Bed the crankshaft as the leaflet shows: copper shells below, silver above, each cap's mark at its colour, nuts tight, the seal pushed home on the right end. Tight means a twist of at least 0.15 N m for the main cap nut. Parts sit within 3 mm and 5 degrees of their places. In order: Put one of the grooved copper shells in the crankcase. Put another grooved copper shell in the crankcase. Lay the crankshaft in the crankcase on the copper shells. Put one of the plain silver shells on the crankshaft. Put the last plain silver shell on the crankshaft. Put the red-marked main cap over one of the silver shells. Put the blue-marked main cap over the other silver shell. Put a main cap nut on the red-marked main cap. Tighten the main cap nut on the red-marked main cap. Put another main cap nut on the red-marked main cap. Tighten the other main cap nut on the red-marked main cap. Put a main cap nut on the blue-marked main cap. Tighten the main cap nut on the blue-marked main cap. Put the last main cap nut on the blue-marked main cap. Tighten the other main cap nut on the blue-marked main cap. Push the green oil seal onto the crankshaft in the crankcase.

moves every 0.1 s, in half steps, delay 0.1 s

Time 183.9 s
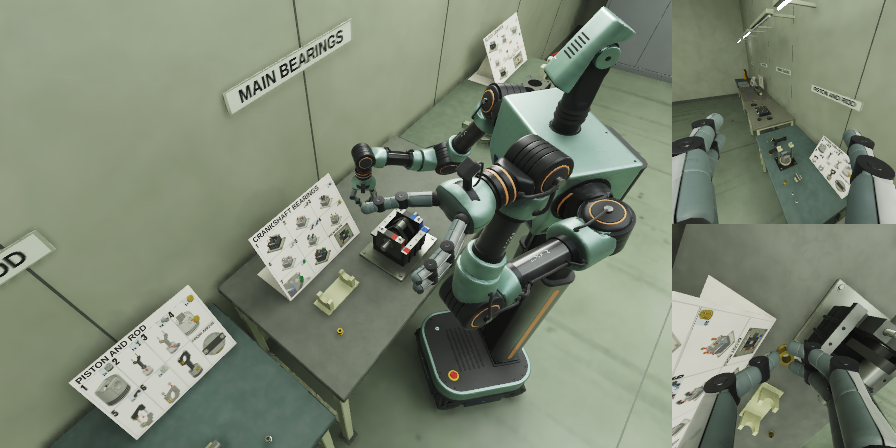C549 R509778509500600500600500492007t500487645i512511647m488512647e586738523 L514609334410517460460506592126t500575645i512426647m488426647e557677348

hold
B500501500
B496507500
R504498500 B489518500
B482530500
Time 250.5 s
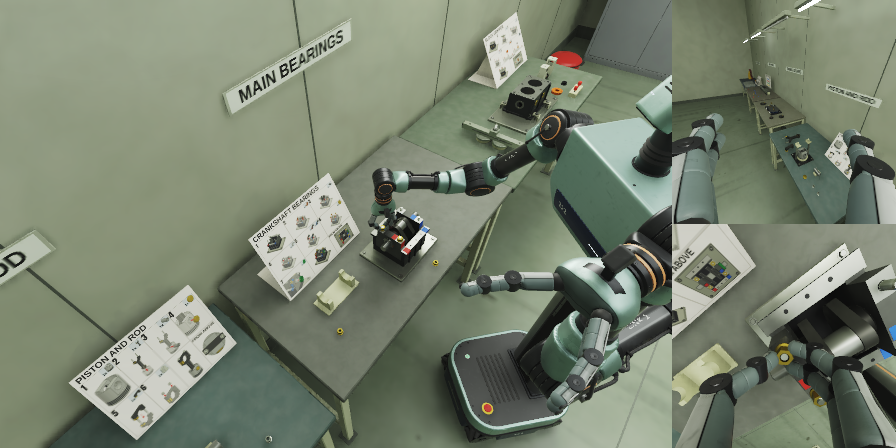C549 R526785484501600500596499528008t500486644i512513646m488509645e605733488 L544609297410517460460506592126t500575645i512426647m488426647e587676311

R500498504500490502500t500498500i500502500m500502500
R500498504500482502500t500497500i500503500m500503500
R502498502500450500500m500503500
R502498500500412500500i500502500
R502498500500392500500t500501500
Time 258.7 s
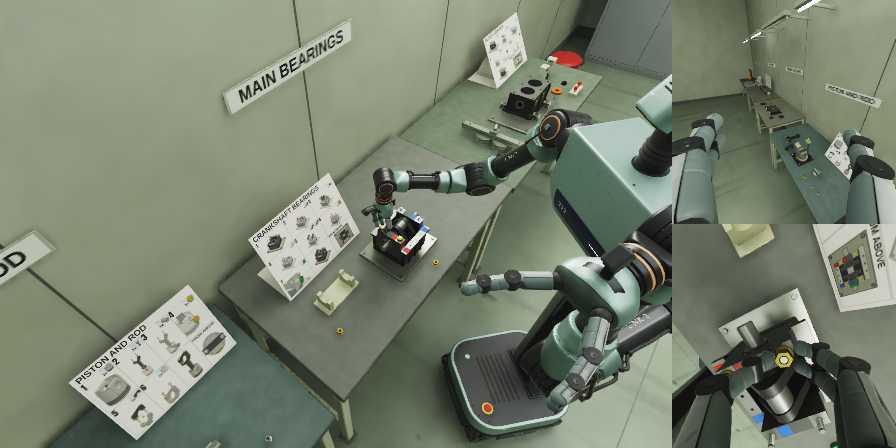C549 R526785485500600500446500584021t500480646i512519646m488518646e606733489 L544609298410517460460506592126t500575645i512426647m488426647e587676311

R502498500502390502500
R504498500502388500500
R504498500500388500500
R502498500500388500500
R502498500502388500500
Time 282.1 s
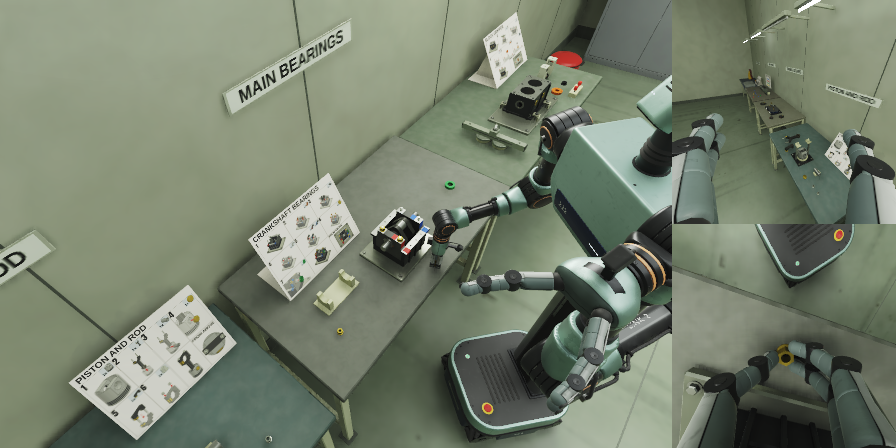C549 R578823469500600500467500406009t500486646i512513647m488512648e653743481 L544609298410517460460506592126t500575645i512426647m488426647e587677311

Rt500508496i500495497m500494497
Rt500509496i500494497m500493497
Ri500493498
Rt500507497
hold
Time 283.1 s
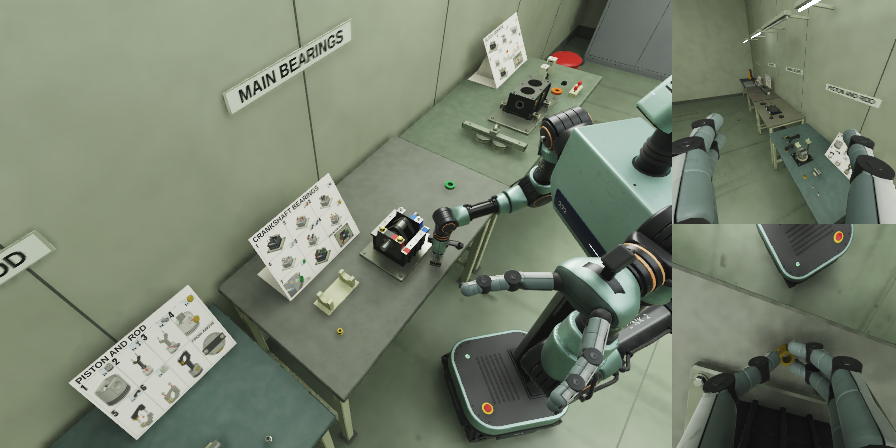C549 R577819469500600500471500404008t500488645i512513647m488512647e654743483 L544609298410517460460506592126t500575645i512426647m488426647e587677311

R494420517500424500500
R490416519500414500500
R488416521500412500500
R486416525500412500500
R485418530500412500500
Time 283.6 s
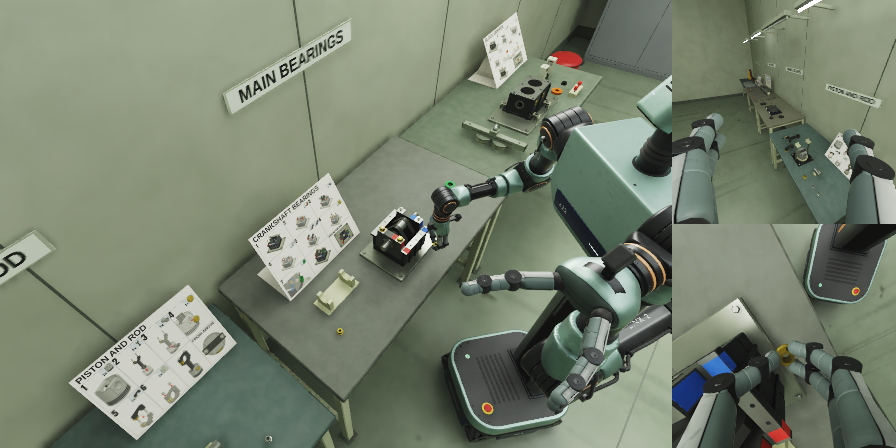C549 R574797474499600500544500410007t500488645i512513647m488512647e652738495 L544609298410517460460506592126t500575645i512426647m488426647e587677311

R481422532500412500500
R476430541500412498500
R471440549500414498500
R467464555500418500500
R465486558500426500500
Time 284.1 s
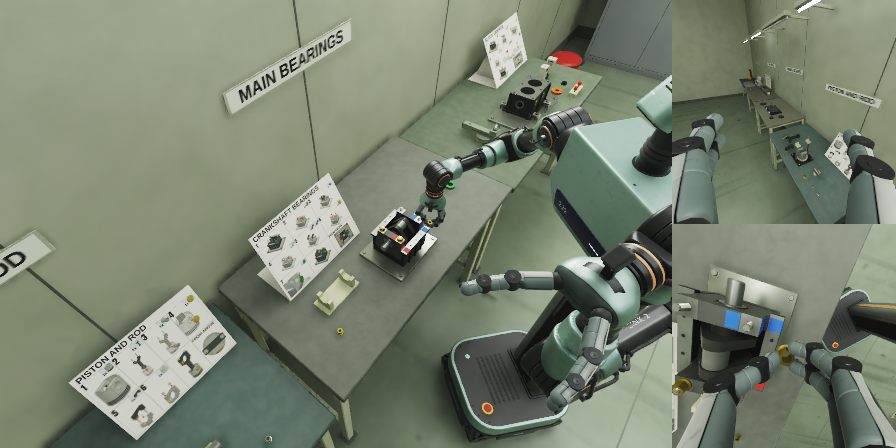C549 R567779485500600500596500471007t500488645i512513647m488512647e641724517 L544609298410517460460506592126t500575645i512426647m488426647e587677311

R471496551500440500500
R481498536500456502500
R492496519500476502500
R499496506
hold
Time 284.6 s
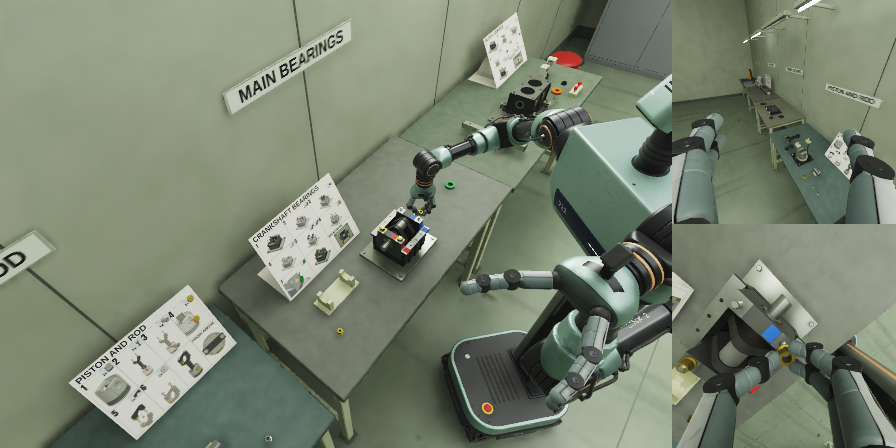C549 R561778496500600500599500513007t500488645i512513647m488512647e635715525 L544609298410517460460506592126t500575645i512426647m488426647e587677311

hold
hold
hold
R498508498499498492500t500506498i500492497m500492497
R496518496499496486500
R498514496501498488500
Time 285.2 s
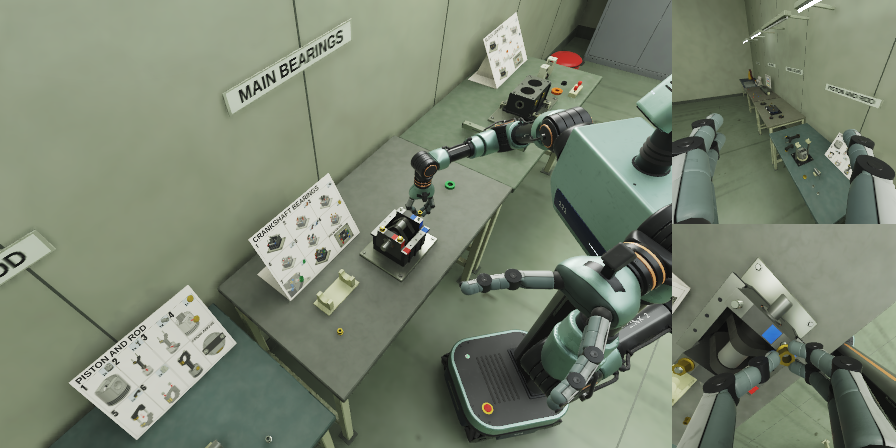C549 R561780495504600499599496514007t500488645i512512647m488512647e634718523 L544609298410517460460506592126t500575645i512426647m488426647e587677311

hold
hold
R504496500
hold
R502502500
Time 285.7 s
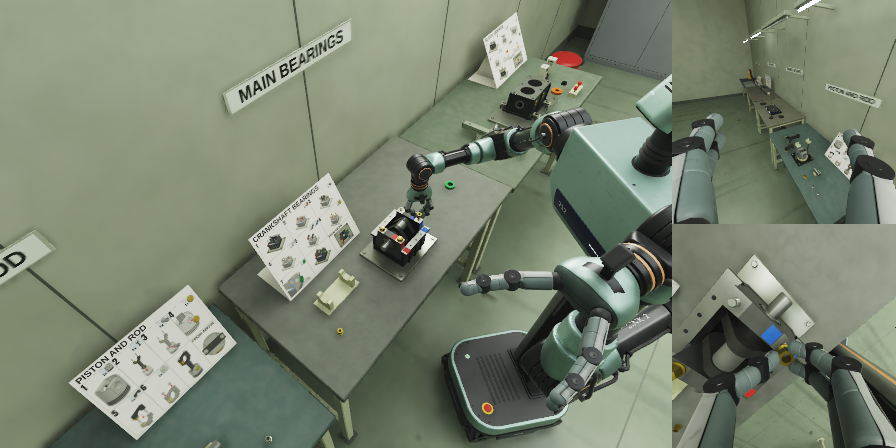C549 R560781495508600500599492514008t500487645i512512647m488512647e632723518 L544609298410517460460506592126t500575645i512426647m488426647e587677311

R502508500
R502508498
R502508498
R502508500
R502508500
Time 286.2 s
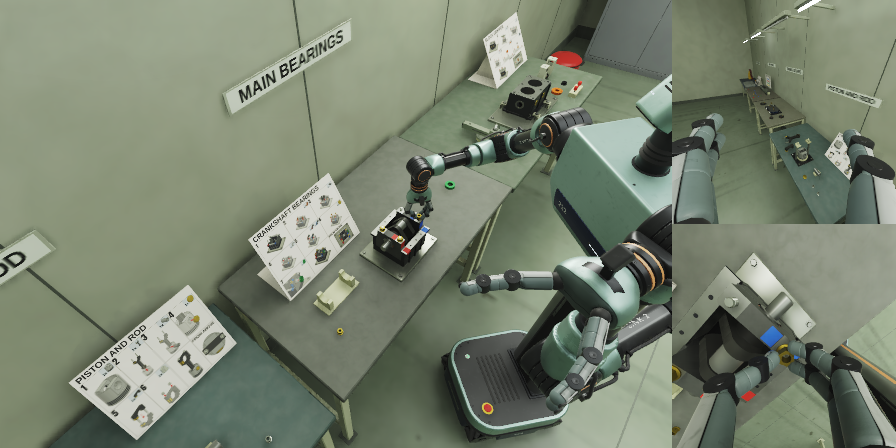C549 R560783495508600500599492514008t500487645i512512647m488512647e633724517 L544609298410517460460506592126t500575645i512426647m488426647e587677311

R502510500
R502508500t500508497i500494498m500494498
R502498500
hold
hold
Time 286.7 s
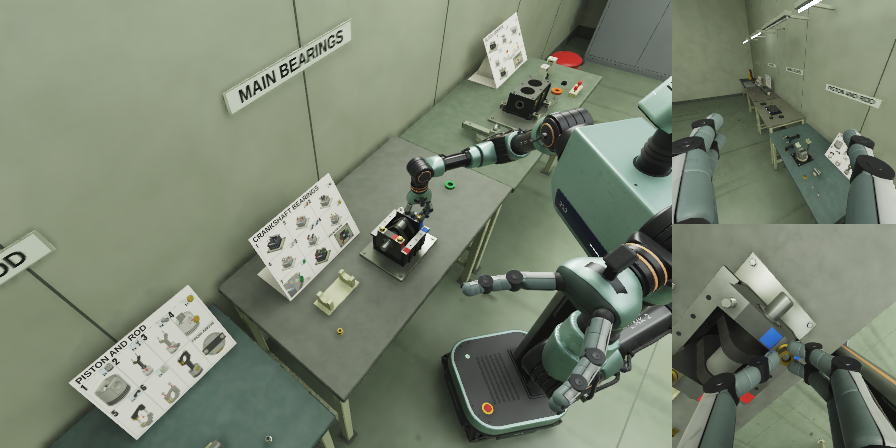C549 R560784495508600500599492514007t500487645i512512646m488511646e633725516 L544609298410517460460506592126t500575645i512426647m488426647e587677311

hold
hold
hold
R504498500t500510496i500492497m500492497
R506498501500504502500t500519490i500486493m500485493
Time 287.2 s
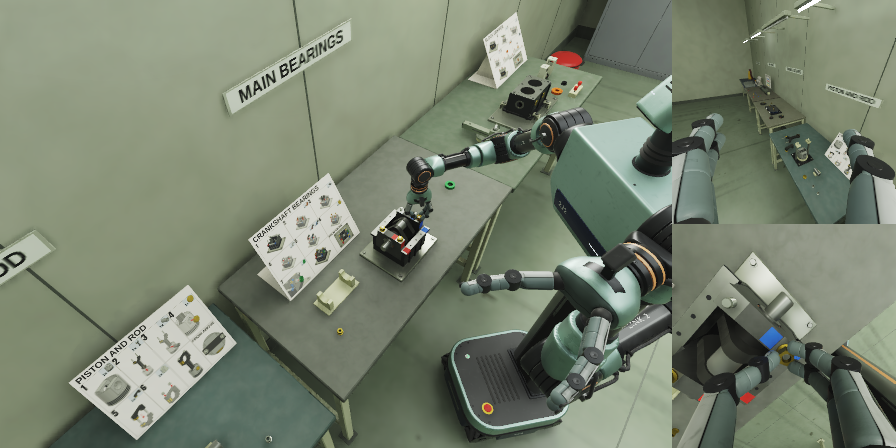C549 R560784495508600500599492514007t500487645i512512646m488511646e633725516 L544609298410517460460506592126t500575645i512426647m488426647e587677311

R506498501501512510500t500527484i500479489m500479489
R506498501500524516500i500480490
R506498501501542512500
R506498499500562504500m500481491
R504498500500588500500
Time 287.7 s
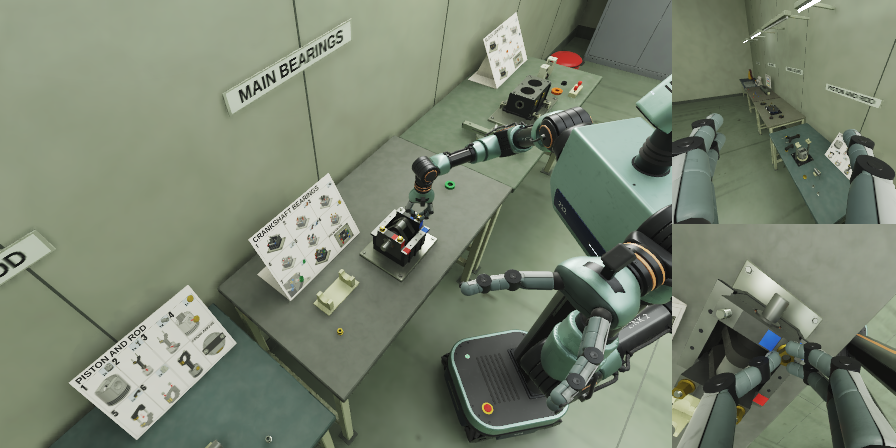C549 R561784495500600500600500490004t500488645i512510645m488509645e636721520 L544609298410517460460506592126t500575645i512426647m488426647e587677311

R504498500500606500500
R504498498500614500500
R504498498500616500500
R504498498500612502500
R504498498500612502500
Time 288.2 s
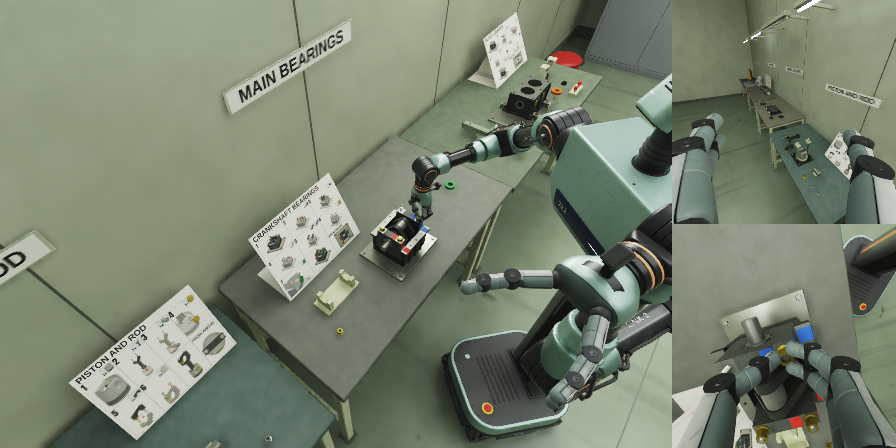C549 R561784496500600500546500411004t500488645i512510645m488509645e636721521 L544609298410517460460506592126t500575645i512426647m488426647e587677311

R502498496500614500500
R502498496500614500500
R500498496500612500500
R500498496500614500500
R500498496500614500500
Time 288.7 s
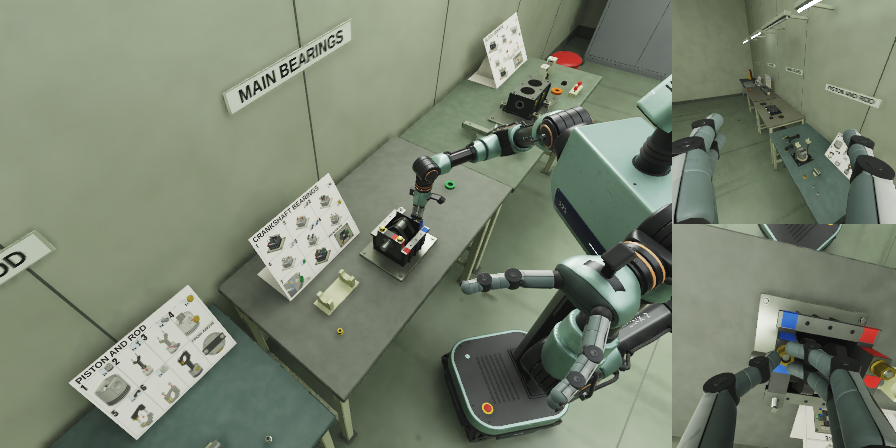C549 R561785496500600500446500416004t500488645i512510645m488509645e637721521 L544609298410517460460506592126t500575645i512426647m488426647e587677311

R498498496500616502500
R498498498500614502500
R498498498500614500500
R496498498500614500500
R496498498500616500500
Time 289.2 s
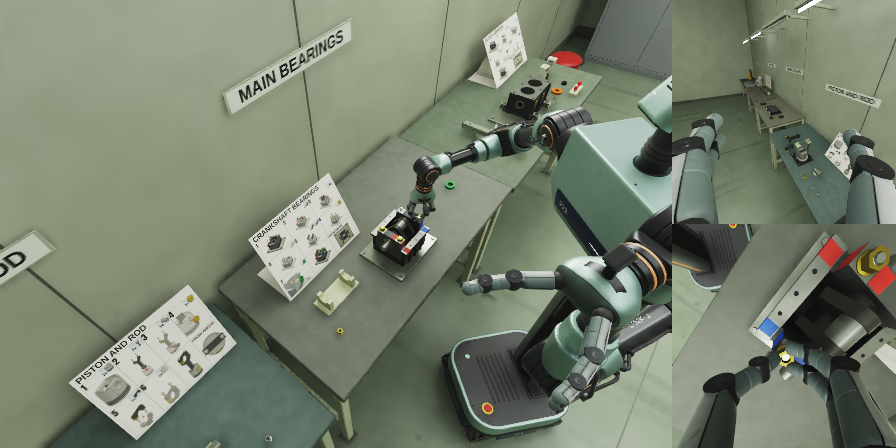C549 R562785495500600500400500508004t500488645i512509645m488509645e637721521 L544609298410517460460506592126t500575645i512426647m488426647e587677311

R496498500500612500500
R496498500500612500500
R496498502500614500500t500527484i500482492
R498498502500612502500
R498498502500612502500
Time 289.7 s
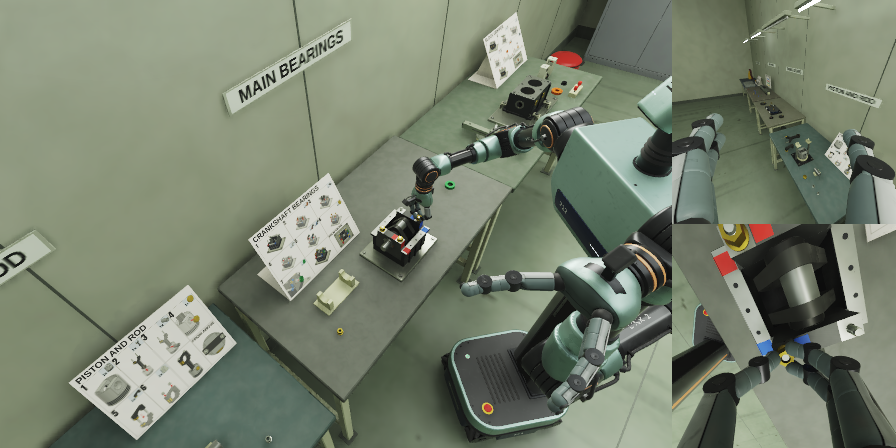C549 R561785495500600500458500591004t500488645i512509645m488509645e637721520 L544609297410517460460506592126t500575645i512426647m488426647e587677311

R498498504500614500500
R498498504498614500500
R500498504500612500500
R500498504500614500500
R502498504500604500500
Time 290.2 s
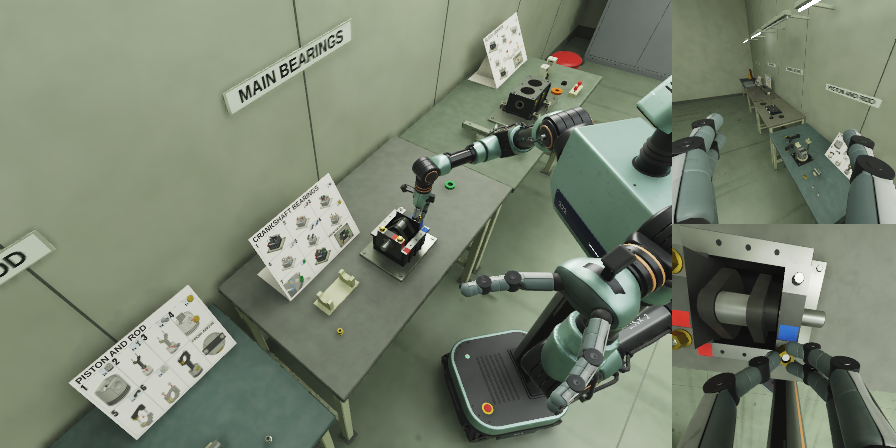C549 R561785495500600500558500581004t500488645i512510645m488509645e637721520 L544609297410517460460506592126t500575645i512426647m488426647e587677311

R502498504500568500500
hold
R504498502500504502500
hold
hold
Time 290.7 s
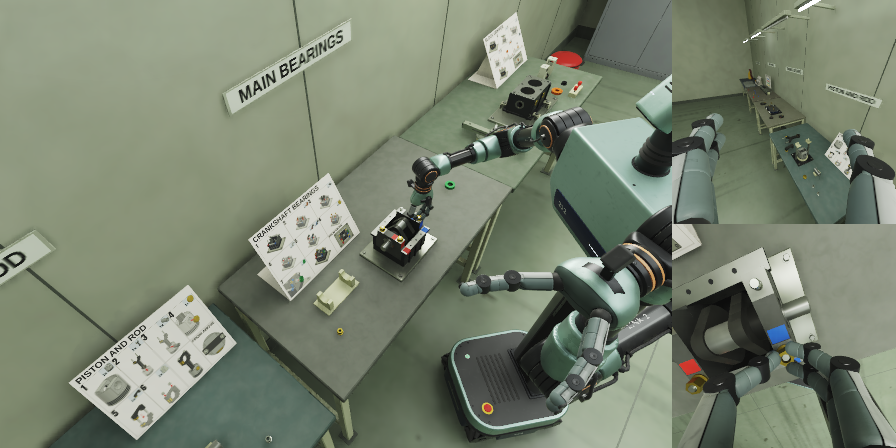C549 R561785495499600500586500551004t500488645i512510645m488509645e637721520 L544609298410517460460506592126t500575645i512426647m488426647e587677311

R502498502500498500500t500521489i500486494m500486494
R502498502500494500500t500508497i500495498m500495498
R504498502500490500500t500499500i500501500m500501500
R504498502500480500500t500498500i500502500m500502500
R502498502500444500500t500498499i500503500m500503500
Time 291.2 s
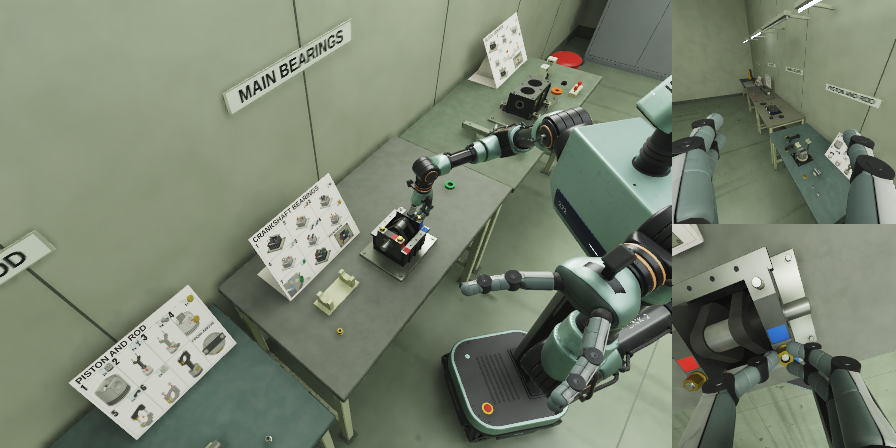C549 R561785495500600500583500556008t500485645i512511646m488510646e637721520 L544609298410517460460506592126t500575645i512426647m488426647e587676311

R502498502500406500500t500497499i500504500m500504500
R502498502500388500500t500496500i500507501m500508501
R502498500500384500500t500495501m500508501
R502498500500384502500m500505501
R502498498500382502500t500499500m500501500
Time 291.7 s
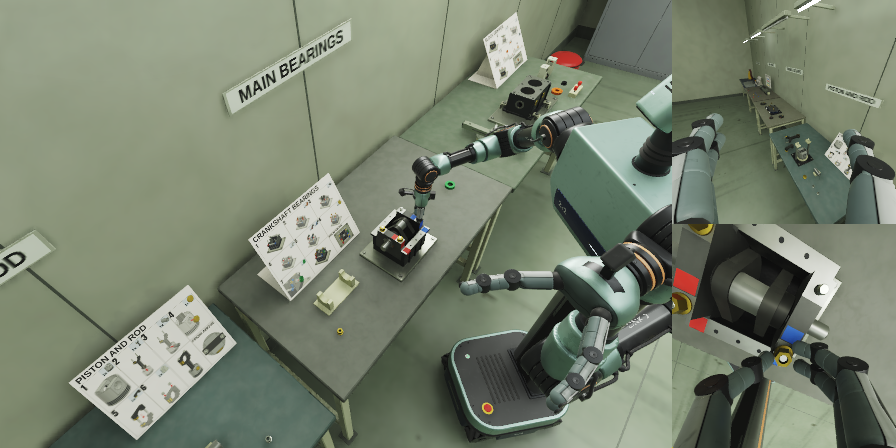C549 R561785495500600500507500600021t500480645i512518646m488519646e637721520 L544609298410517460460506592126t500575645i512426647m488426647e587677311

R502498500500382500500
R502498500500382500500t500501500
R502498500500384500500
R502498500500382500500
R502496500500382500500
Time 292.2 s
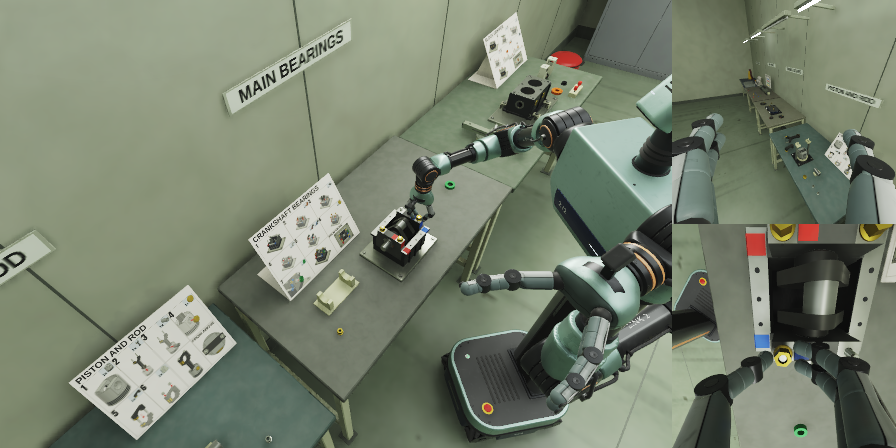C549 R561785495500600500415500552022t500480646i512518646m488519646e637721520 L544609298410517460460506592126t500575645i512426647m488426647e587677311

R502496500500384500500
R504498500500384500500
R504498498500386500500
R502498498500384502500
R502498500500384502500
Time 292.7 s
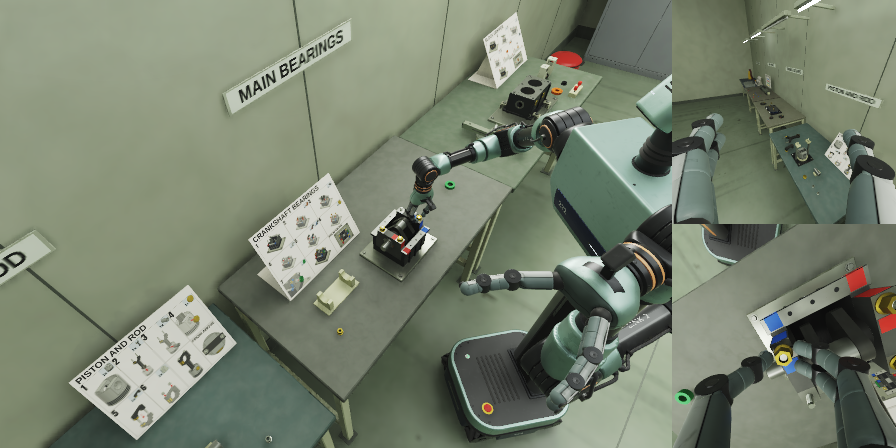C549 R561785495500600500414500448022t500480646i512518646m488519646e637721520 L544609298410517460460506592126t500575645i512426647m488426647e587677311

R502498502500384500500
R502498500502384500500
R502498500500384500500
R502498498500386500500
R502498500500382502500
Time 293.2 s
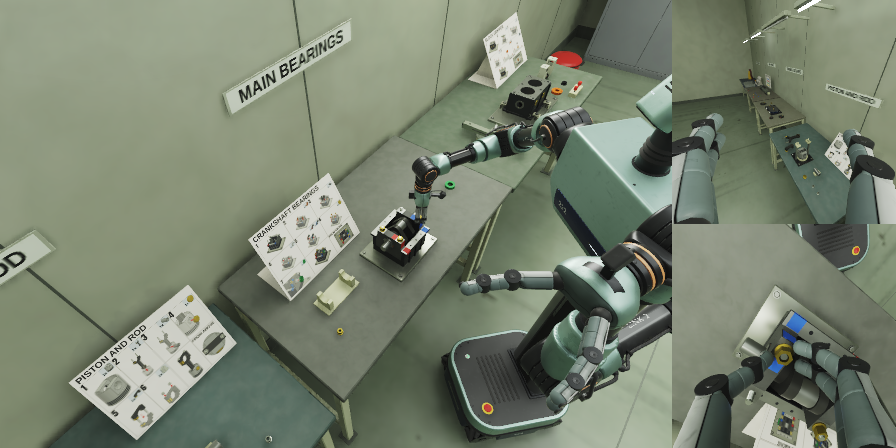C549 R561785495500600499506499400022t500480646i512518646m488519646e637721520 L544609298410517460460506592126t500575645i512426647m488426647e587677311

R504498500500384502500
R504498500500384500500
R502498500502386500500
R502498500500384500500
R504498500500392500500
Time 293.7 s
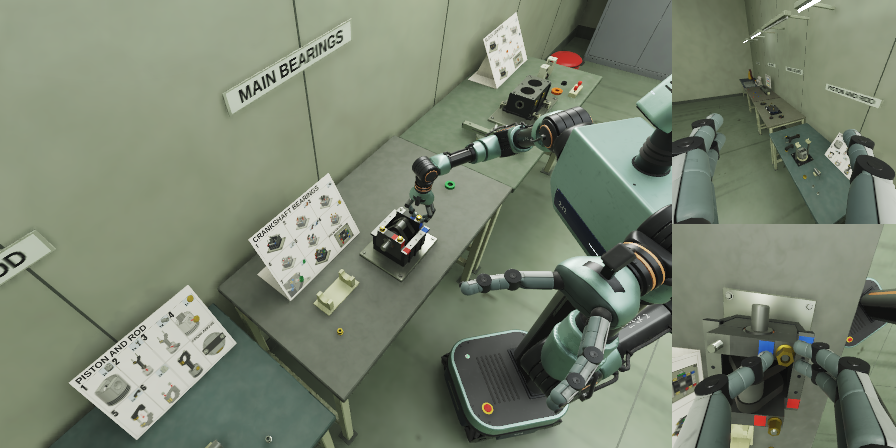C549 R561785495500600500591500459022t500480646i512518646m488519646e637721520 L544609298410517460460506592126t500575645i512426647m488426647e587677311

R504498502500432500500
R504498502500476500500
hold
R502498500
R502498498500506500500t500504500i500496500m500496500
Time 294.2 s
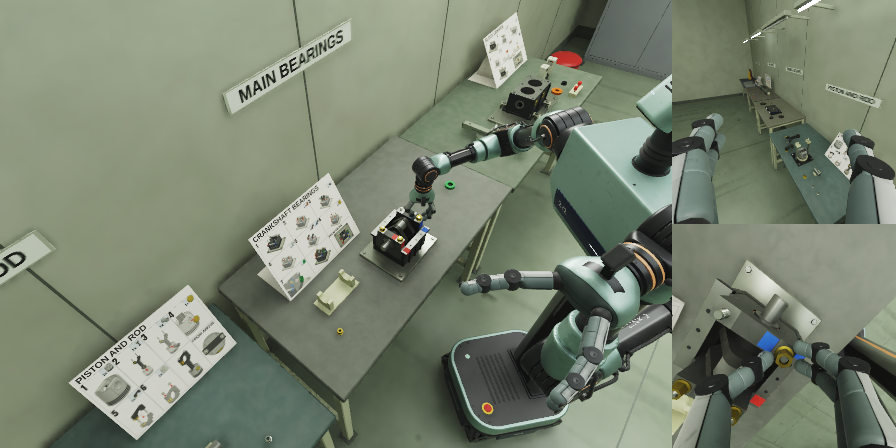C549 R561785495500600500600500499022t500480646i512518646m488519646e637721521 L544609298410517460460506592126t500575645i512426647m488426647e587677311

R502498498500534500500t500505500
R502498496500560500500t500505500i500495500m500496500
R502498498500552500500t500505500i500496500m500495500
R502498498500532500500t500503498i500498499m500498499
R502498500500540500500t500510495i500494497m500494497
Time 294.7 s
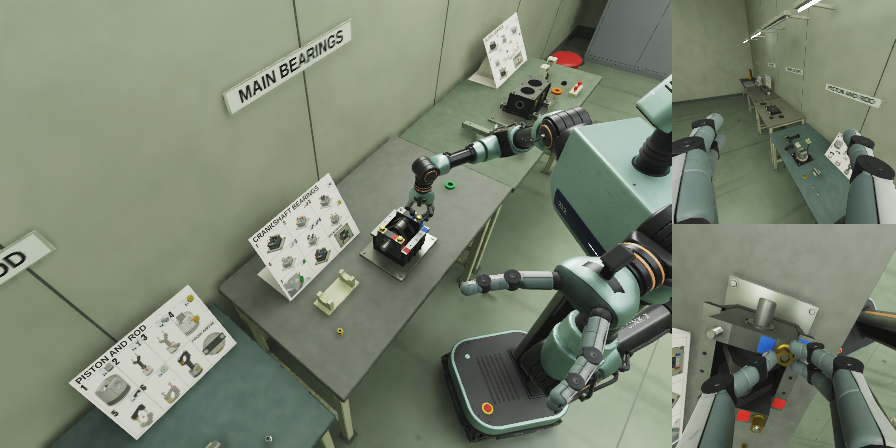C549 R561785495500600499594499465011t500485646i512513647m488513646e637721520 L544609298410517460460506592126t500575645i512426647m488426647e587677311

R504498500500562500500t500512494i500492496m500493496
R504498498500586500500t500512494i500491496m500493497
R504496498502606500500t500515493i500489495m500490496
R504496498502614500500t500517492i500488495m500489496
R504496498500612500500t500521490i500484493m500486494
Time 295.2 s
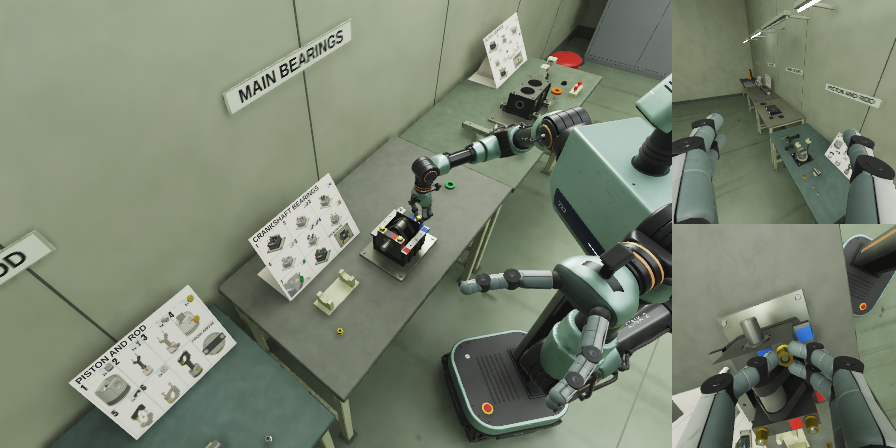C549 R561785495500600500546500411008t500486644i512512645m488512645e637721520 L544609298410517460460506592126t500575645i512426647m488426647e587677311

R504496498500616500500t500519491i500486494m500488495
R502496498500614500500t500521489i500484493m500486493
R502496496502614500500t500522489m500485493
R502496496502614500500
R502496496500616500500
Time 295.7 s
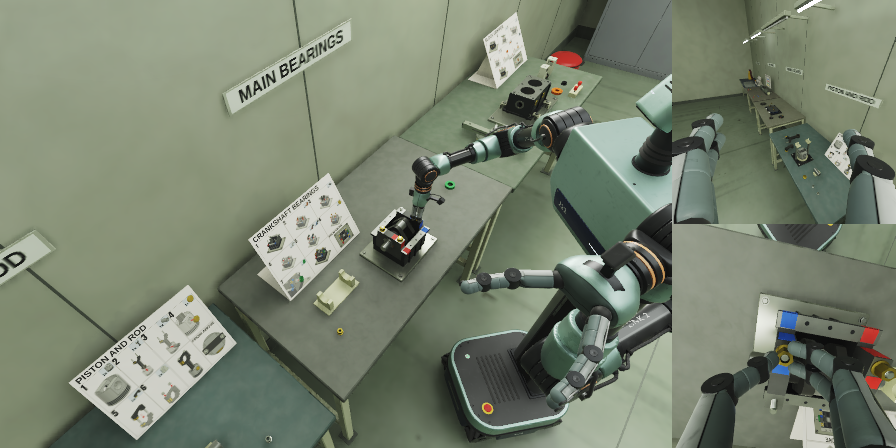C549 R561785495500600500445500417008t500487644i512512646m488511645e637721520 L544609298410517460460506592126t500575645i512426647m488426647e587677311

R502498496500616500500t500521489
R500496496500614500500
R500496496500614500500
R500496498502612500500
R500496498502614500500
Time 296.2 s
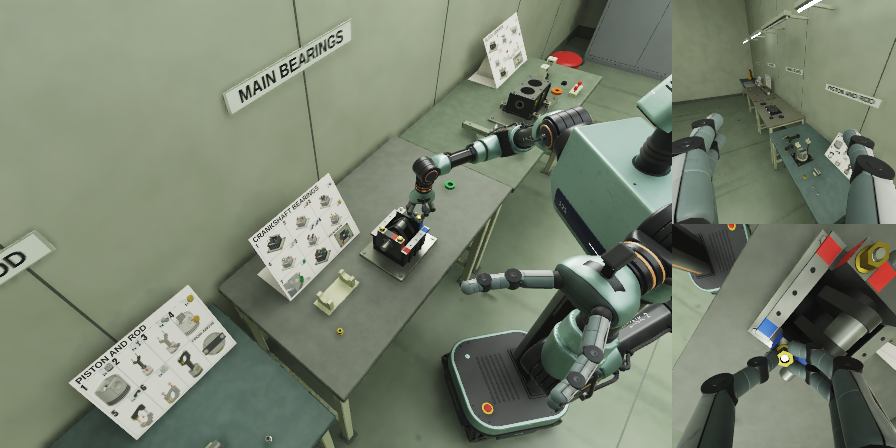C549 R561785495500600499400500509008t500487644i512512646m488511645e637721520 L544609298410517460460506592126t500575645i512426647m488426647e587677311

R498498498500614500500
R498498498500614500500
R498496498500616500500
R498496500500616500500
R498496500500614500500
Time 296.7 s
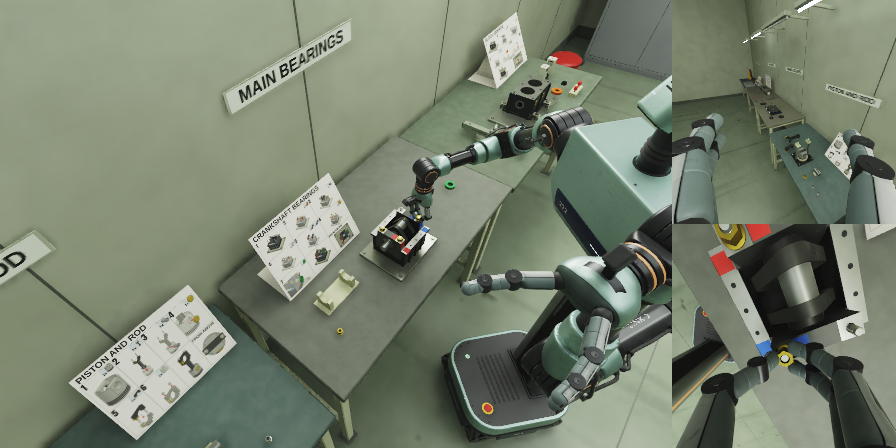C549 R561785495500600500460500591008t500487644i512512646m488511645e637722520 L544609298410517460460506592126t500575645i512426647m488426647e587677311

R498496500500614500500
R500496500500614500500
R500498502500612502500
R500498502500610502500t500520490
R500496502500572500500
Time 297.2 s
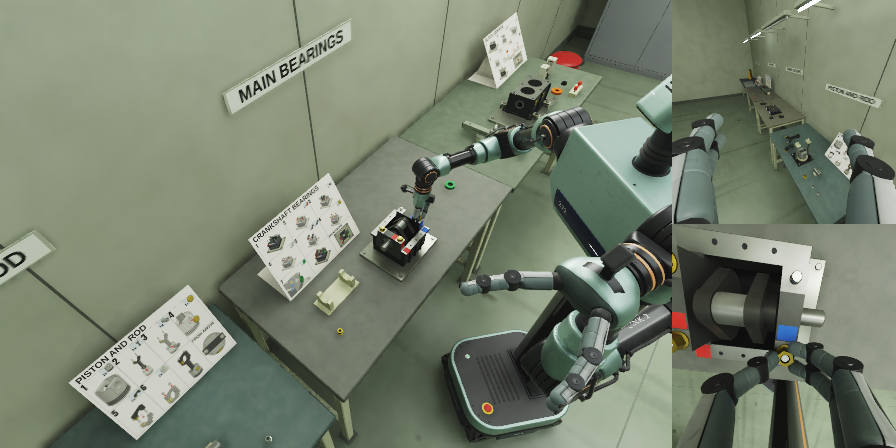C549 R561785495500600500559500580008t500487644i512512646m488512645e637722519 L544609298410517460460506592126t500575645i512426647m488426647e587677311

R500496502498530500500
hold
R502496502500500502500
hold
Rt500516493i500488495m500488495
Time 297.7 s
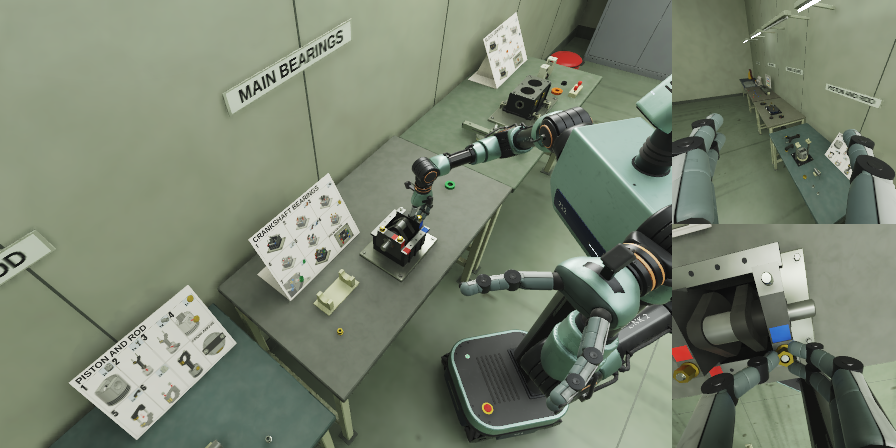C549 R561785495501600500576500565008t500487644i512512646m488512645e637722520 L544609298410517460460506592126t500575645i512426647m488426647e587677311

R502496502500498500500t500506498i500495498m500495498
R502496502500494500500t500499500i500501500m500501500
R502498502500490502500t500498500i500502500m500502500
R502498502500482502500t500497500i500504500m500504500
R502498500500450500500
R502498500500412500500
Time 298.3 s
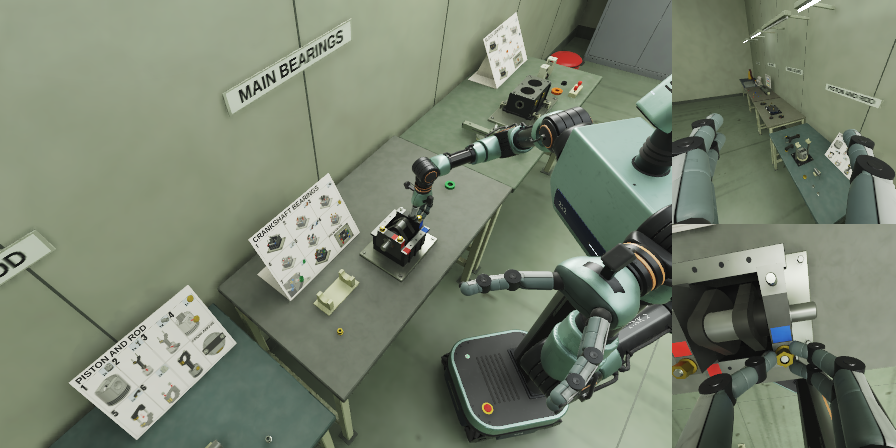C549 R561785495500600500571500570013t500484645i512514646m488514645e637721520 L544609298410517460460506592126t500575645i512426647m488426647e587677311

R502498498498392500500
R504498498498390500500t500499500i500501501m500502501
R504498500500390502500
R502498500500388502500i500501500m500501500
R502498500500390500500t500499500i500501500m500501500
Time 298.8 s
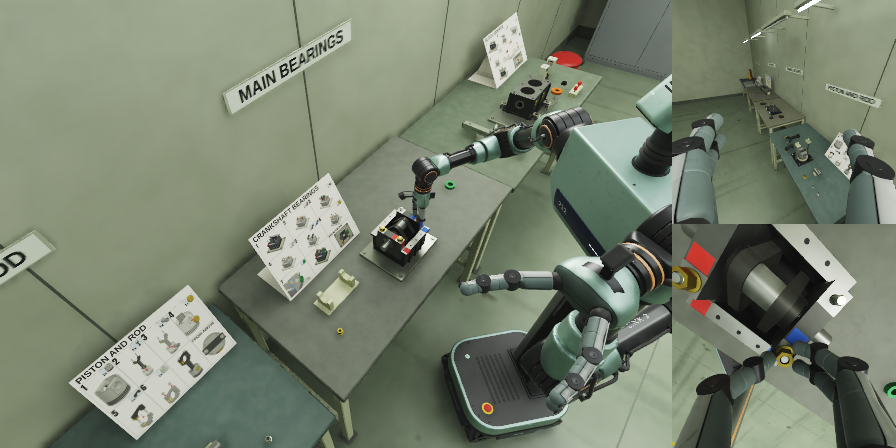C549 R561785495500600500486500599018t500482645i512517647m488517646e637721520 L544609298410517460460506592126t500575645i512426647m488426647e587677311

R502498500500390500500m500502500
R502498500500386500500t500498500i500501500
R502498500500388500500
R502498500500388500500
R504496500500390500500
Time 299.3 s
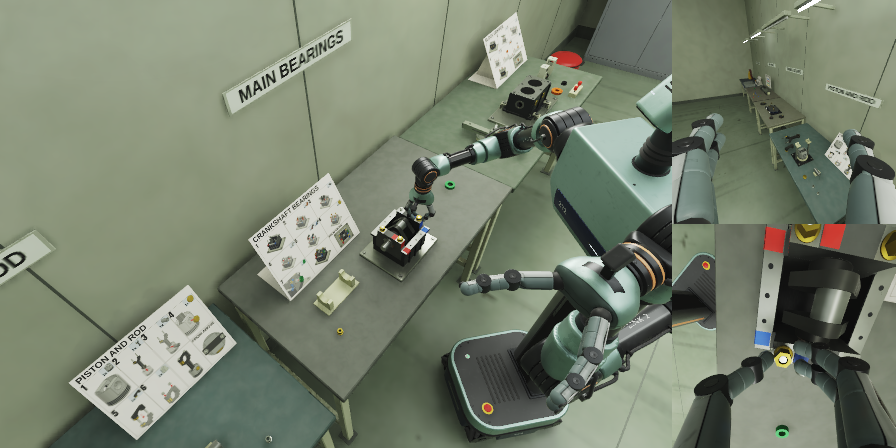C549 R561785495500600500407500538021t500480645i512518646m488519646e637722520 L544609298410517460460506592126t500575645i512426647m488426647e587677311

R504496500498388500500
R502498500498388500500
R502500500500388502500
R502498500500390502500
R502498500500388500500
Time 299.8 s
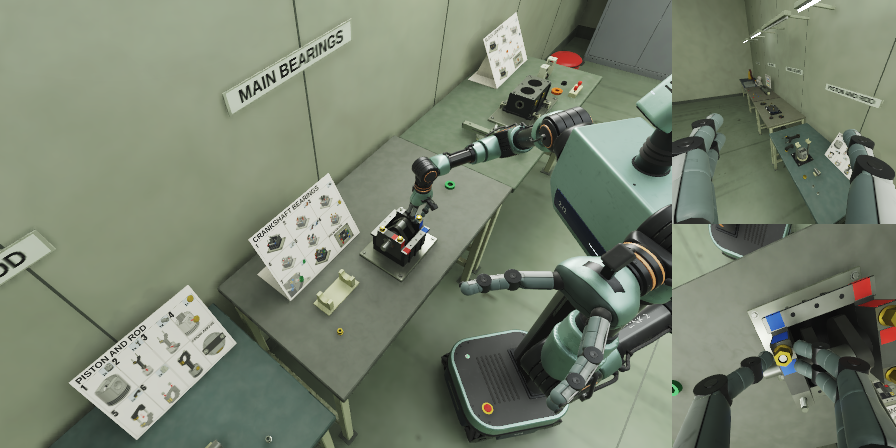C549 R561785495500600500420500440022t500480645i512518646m488519646e637721520 L544609298410517460460506592126t500575645i512426647m488426647e587677311

R502498498500386500500
R502498498500388500500
R504496500500390500500
R504498500500390500500
R502498500500388502500
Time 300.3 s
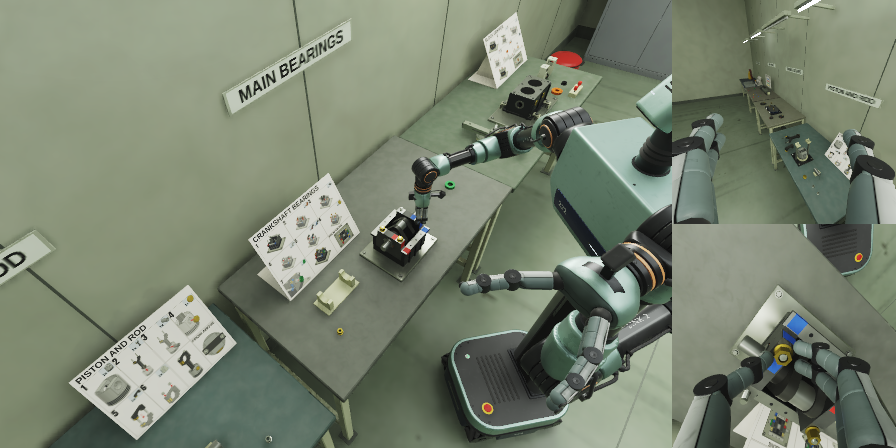C549 R561785495500600500512500401022t500480645i512518646m488519646e637722520 L544609298410517460460506592126t500575645i512426647m488426647e587677311

R502498500500390502500
R502498500500388500500
R502498500500390500500
R502496502500392502500
R504496502500430502500
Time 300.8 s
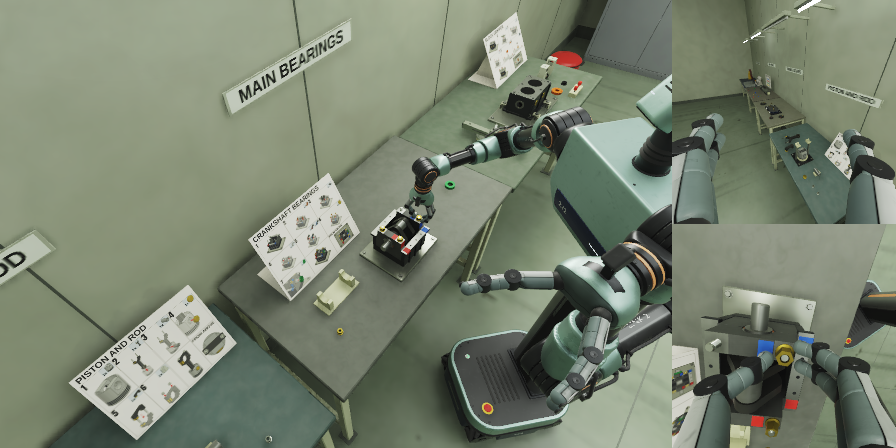C549 R561785495500600500592500460022t500480645i512518646m488519646e637722520 L544609298410517460460506592126t500575645i512426647m488426647e587677311

hold
R502498500502496500500
hold
R502498498500500500500
R502498498500502500500t500502500i500497500m500498500
